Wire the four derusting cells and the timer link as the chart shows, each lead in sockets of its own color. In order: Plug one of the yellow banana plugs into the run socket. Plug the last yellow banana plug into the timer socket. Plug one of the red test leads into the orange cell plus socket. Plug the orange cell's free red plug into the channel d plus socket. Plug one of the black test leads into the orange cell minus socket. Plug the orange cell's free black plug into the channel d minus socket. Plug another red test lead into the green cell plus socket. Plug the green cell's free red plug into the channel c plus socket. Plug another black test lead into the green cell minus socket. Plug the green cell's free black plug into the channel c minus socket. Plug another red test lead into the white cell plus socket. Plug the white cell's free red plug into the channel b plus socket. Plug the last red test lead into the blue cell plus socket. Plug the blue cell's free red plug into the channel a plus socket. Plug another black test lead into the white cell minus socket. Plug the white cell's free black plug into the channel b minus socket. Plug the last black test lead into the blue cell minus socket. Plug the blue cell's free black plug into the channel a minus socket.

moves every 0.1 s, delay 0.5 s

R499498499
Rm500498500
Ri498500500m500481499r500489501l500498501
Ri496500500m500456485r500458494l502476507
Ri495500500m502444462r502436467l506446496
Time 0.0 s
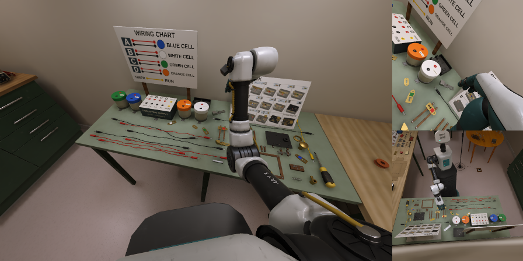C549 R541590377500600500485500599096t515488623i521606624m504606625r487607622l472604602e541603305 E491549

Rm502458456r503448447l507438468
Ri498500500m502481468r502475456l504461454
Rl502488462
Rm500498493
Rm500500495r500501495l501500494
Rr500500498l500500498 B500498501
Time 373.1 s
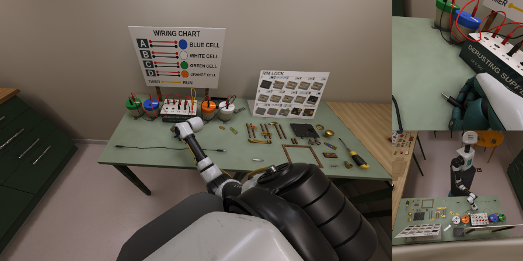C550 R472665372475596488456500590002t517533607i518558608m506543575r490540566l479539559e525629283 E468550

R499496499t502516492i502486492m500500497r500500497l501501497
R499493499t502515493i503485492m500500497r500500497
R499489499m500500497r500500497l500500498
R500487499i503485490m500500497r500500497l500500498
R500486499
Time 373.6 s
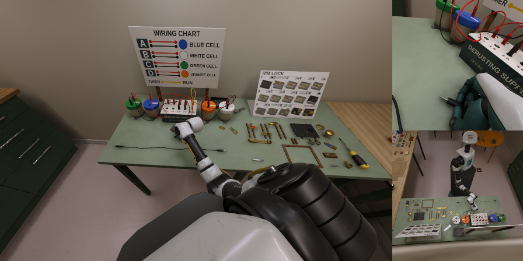C550 R472665372475596488456500590000t518535605i519555607m506543572r490540564l479539557e525629283 E468550

R500485499m500500497r500501497l500501498
R500487499
Rm500500497l500501498
hold
Rm500501498r499501499l500501499
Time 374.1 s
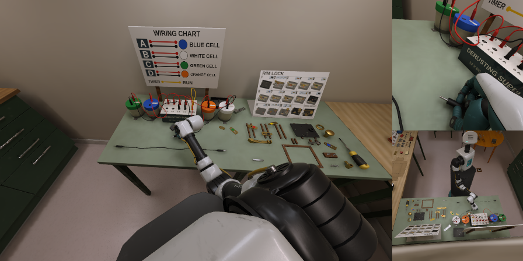C550 R472662372475596488456500590000t517535606i519555608m507543567r490540559l479540554e525629283 E468550

hold
R499497499
R499490498m500501500r500502499
R499482499
R498475505504499497500
R495472515510499492500
R491470526518499487500
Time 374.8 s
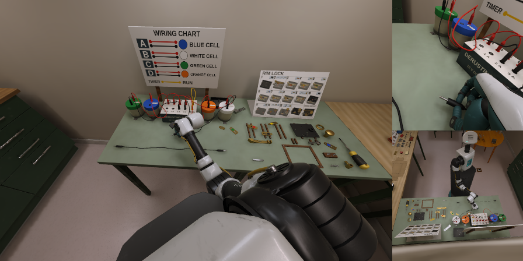C550 R472659372475596488456500590000t517536606i519555608m507544563r490542557l478541551e525629284 E468550

R489469535524499482500
R487466542528498478500
R487465544531496475500
R487465542531493472500
R489468538531491470500
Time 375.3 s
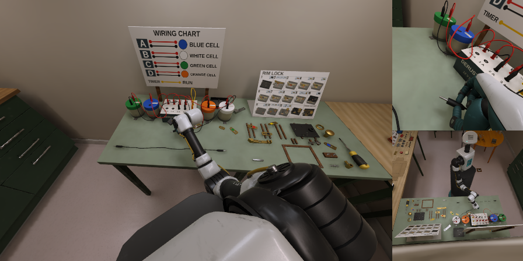C550 R472651374479597493455497589000t517536606i519555608m507545563r490543556l478542551e522628286 E468550

R490472533529490468500
R491477528526489467500
R492481522523488468500
R493484518520488470500
R495489514517489473500
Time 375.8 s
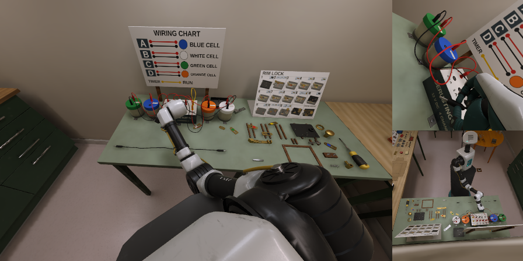C550 R468636395513593535445477581000t517536606i519555608m507545563r490543556l478542551e505620290 E468550

R497491512514491476500
R498493510511492480500
R498494507508494485500
R499496503505496491500
hold
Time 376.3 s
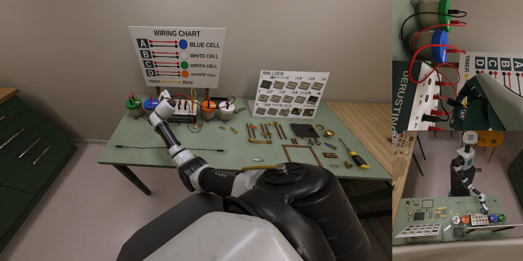C550 R465624410542555572421484559000t517536606i519555608m507545563r490543556l478542551e500616294 E468550

R500498499
hold
hold
R501514499
R501528500500501501500
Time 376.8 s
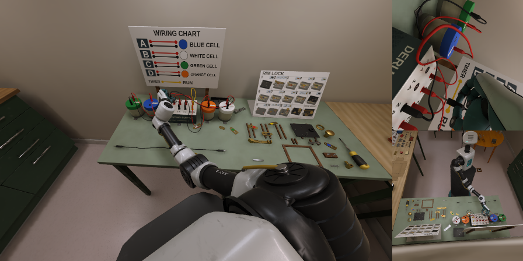C550 R464621416546528584412500548000t517536606i519555608m507545563r490543556l478542551e501615296 E468550

R502533500
R500524500501500501500
R500515498
R500510498
R500504498
hold
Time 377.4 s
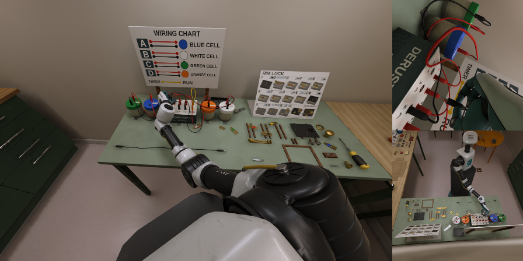C550 R464626416546528585412500548000t517536606i519555608m507545563r490543556l478542551e502616297 E468550

hold
R499501499t504516491i504483487
R499503498t504518490i504482486
R500508498
R500512497
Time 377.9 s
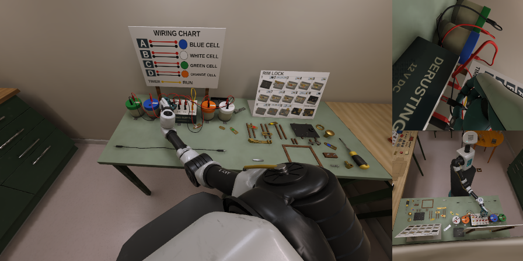C550 R464634416546527585412499548000t517536605i519555608m507545563r490543556l478542551e505616297 E468550

R501515497
R501516496
R501516497
R501515497
Rt504518489i504482487
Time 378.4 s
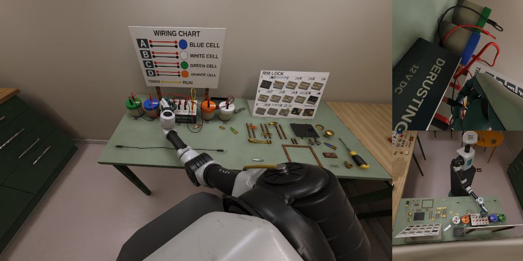C550 R464635416546527585412499548000t517536605i519555608m507545563r490543556l478542551e505616298 E468550

R501514497
hold
hold
hold
R500507498t504514492i503485490
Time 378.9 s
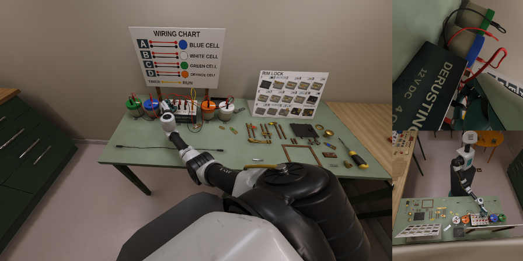C550 R464639417545526585412498548000t516536605i519556608m507545563r490543556l478542551e506616300 E468550

R500504499t501505498i501494497
R500502499t500499500i500501500
R500500499t500496501i499503500
R500498500t500495500i499504500
R500492500i500503500
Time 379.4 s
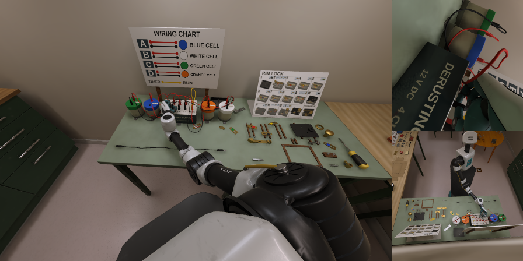C550 R464639417545527585412498548000t514536605i519556608m507545563r490543556l478542551e506616300 E468550

R500477499i500503500m500500501
R499465498500500500500t502502500m500499505r500499502l500499501
R498469498t503502501m500498507r500498506l501498505
Rm500498508r500498504l500498504
Rt502500501m500500506r500498507l501498504
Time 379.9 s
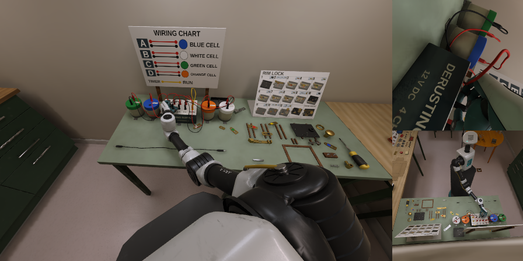C550 R464640416546528585412499548006t514532605i518559608m507545563r490543556l478542551e506616298 E468550

Ri500500499l501498503
Rm500501502r500499505l501499503
Rt499488500i498512499r500500502
R499496498i498513500
R498495497t499488501l500501501
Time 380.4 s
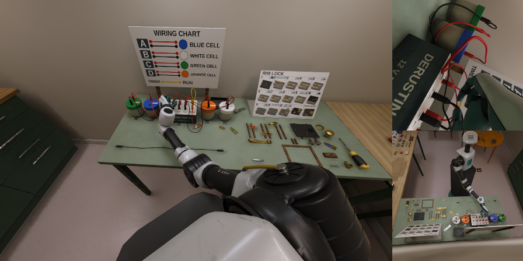C550 R464630416545528585412499547005t516532606i518561608m507543571r490541560l478540555e504616297 E468550

R497495495t500495500
R495494490
R491492484l500500501
R491489479499500500500
R496488476498500499500
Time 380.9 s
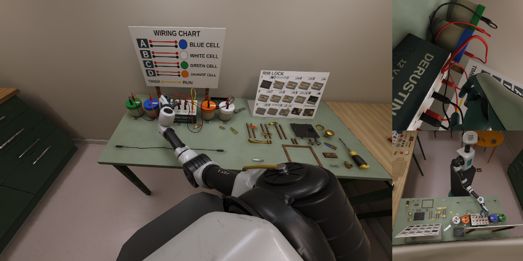C550 R464630416546528585412500548021t516522607i517572608m507544574r490540566l479538558e503616297 E468550

R502488477495501503500
R507489481491503509500
R507490488487507517500
R503491496485513525500
R500490499484518531500
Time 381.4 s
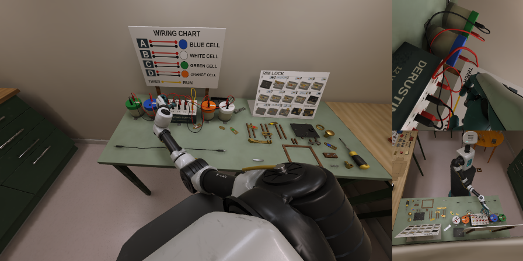C550 R461627410545528584412500547025t517519607i516574608m507544574r490540566l478539560e501617292 E468550

R498489499483521532500
R498489495482523531500
R498487493482524531500
R498487492482525529500
R498487492483524527500
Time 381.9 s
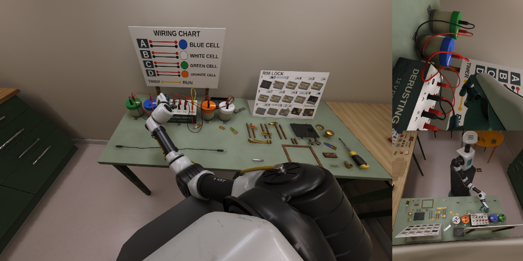C550 R463624404544554572419488558025t516519607i516574608m507544574r490540566l478539560e498618288 E468550

R498488492483524525500
R498489492485522522500
R498490492487519518500
R498491493489516515500
R499493494492512510500
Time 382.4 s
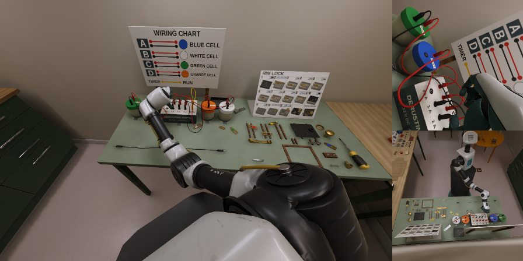C550 R462620400527589536458477588025t516519607i516574608m507544574r490540566l478539560e493611295 E468550

R499495497496506505500
hold
hold
hold
B500500503
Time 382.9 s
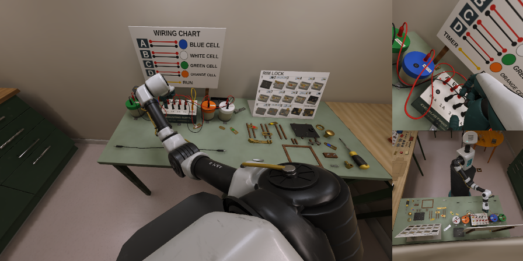C550 R460617396503599510495491599025t516519607i516574608m507544574r490540566l478539560e492604302 E468550

B498498513
B497497528
B495495542
B494494554
R500498498 B493492563
B493491572
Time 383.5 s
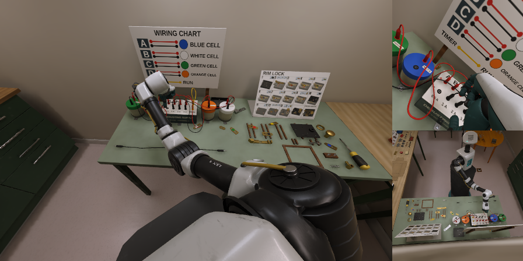C550 R460617396501600507498493600025t516519607i516574608m507544574r490540566l478539560e492603303 E468550

B492491574
B492491576
Rm500500501 B492491573
B493492568
B493493560
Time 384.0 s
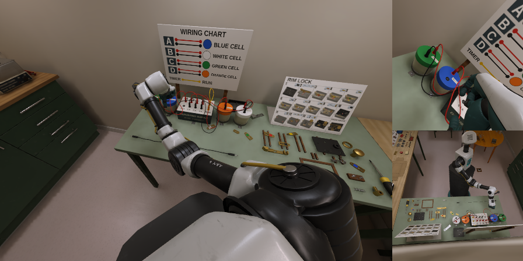C550 R460617396501600507498493600025t516519607i516574608m507544574r490540566l478539560e493603303 E468550

B495494548
B496496536
B498498520
hold
hold
